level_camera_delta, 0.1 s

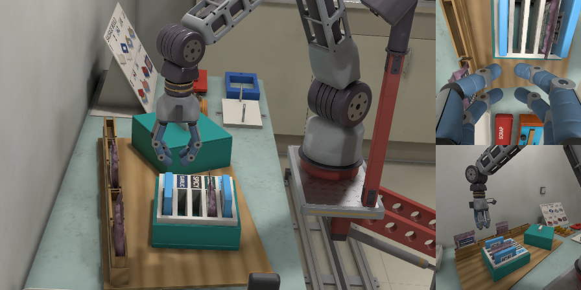R -40 706 1411, 1 100 1, 99 -1 10, 15, tips 19 -16 146, 18 16 146, -18 15 146, -18 -15 146. Base. Camera 946, 3 43 90, 100 -7 0

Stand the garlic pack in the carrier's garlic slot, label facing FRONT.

R449497455499496501499t500500500i500500500m500500500r500500500 B500500500
